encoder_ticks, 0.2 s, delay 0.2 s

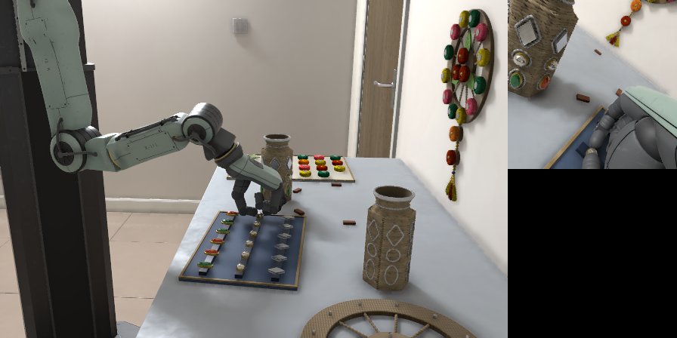R joints -37 2 109 19 -78 -24, 409 357 14, -6 4 -100, 44 90 1, 2, tips 22 40 129, 24 70 131, 8 53 84, -13 48 74. Torso joints 645. Camera 1261 -188 431, -82 50 -29, 52 85 1
1629,2065,3293,2270,1159,1777,2,22,40,129,24,70,131,8,53,84,-13,48,74,645

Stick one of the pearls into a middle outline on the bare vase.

1621,2086,3282,2251,1121,1793,0,23,46,126,25,64,128,8,53,77,-13,50,69,645
